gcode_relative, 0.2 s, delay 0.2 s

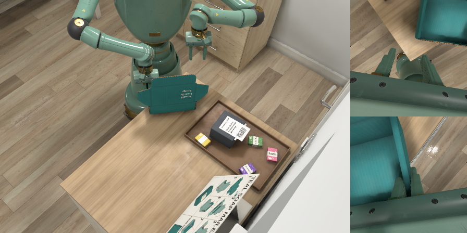R 528 -43 852, 40 3 -91, 8 -100 0, 9. L 428 191 990, 19 0 -98, 0 -100 0, 51. Base. Camera 1448 4 2061, -55 5 -84, 6 100 2

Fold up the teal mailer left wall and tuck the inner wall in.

T1 G91 G1 X0.0 Y0.0 Z0.0 A0.0 B0.0 C0.0 S0.5
M100 (base) 0.4 0.4 -0.1
